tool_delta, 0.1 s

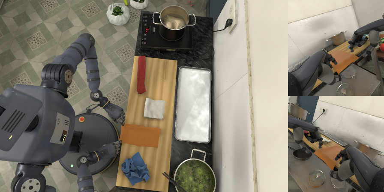R -152 1223 101, 37 85 39, 86 -47 21, 23, tips 15 20 124, 15 73 125, 7 44 75, -10 40 66, -21 39 60. L -138 1224 219, 29 84 -46, -79 48 39, 23, tips 15 -21 125, 15 -73 126, 7 -44 74, -10 -40 66, -22 -40 59. Base. Camera 2007, 1 95 31, 100 -1 0

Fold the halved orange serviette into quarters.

R501498506487499496501t500500500i500500500r500500500l500500499 L499503505511498504501t500500500i500500500m500501500r500500500l500500500 B500500500
